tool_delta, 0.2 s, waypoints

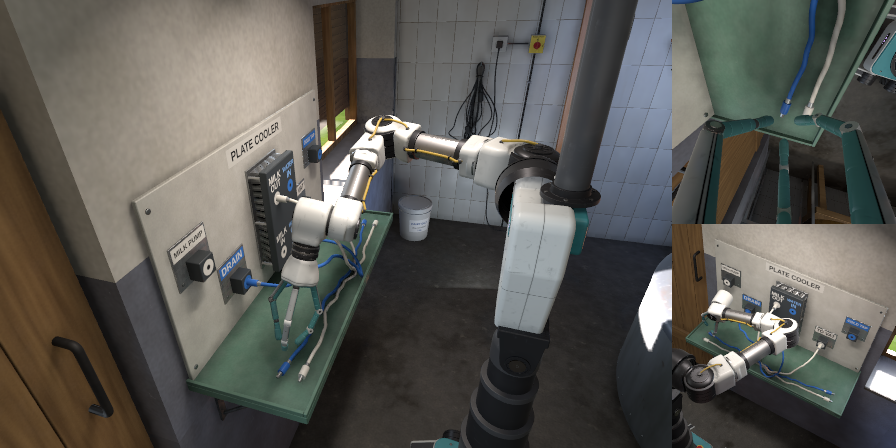R -139 692 668, -24 92 -30, 80 1 -60, 37, tips 0 -25 199, 21 12 199, -21 12 200. Base. Camera 782, -2 50 86, 100 4 0

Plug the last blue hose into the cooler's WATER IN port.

R505499517500499499501t500500500i500500500m500500500 B500500500
